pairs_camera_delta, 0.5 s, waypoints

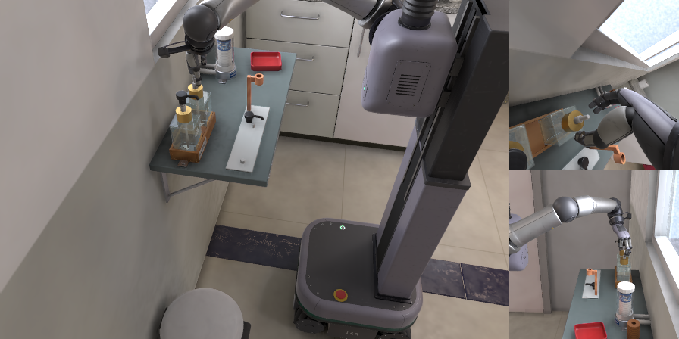R -144 -232 1053, 1 72 69, -26 -67 70, 44, tips 12 10 104, 20 67 105, 5 68 105, -8 34 52. Base. Camera 742, 1 -71 -70

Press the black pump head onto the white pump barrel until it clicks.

position x=+128 y=+60 z=+89 rotation rx=+4.8 ry=-7.1 rz=-16.4 grip=+1 thumb thumb_x=+0 thumb_y=+0 thumb_z=+0 index index_x=+0 index_y=+1 index_z=+0 middle middle_x=+1 middle_y=+0 middle_z=+0 ring ring_x=+0 ring_y=+0 ring_z=+3 | base forward=+0 left=+0 turn_left=+0.0
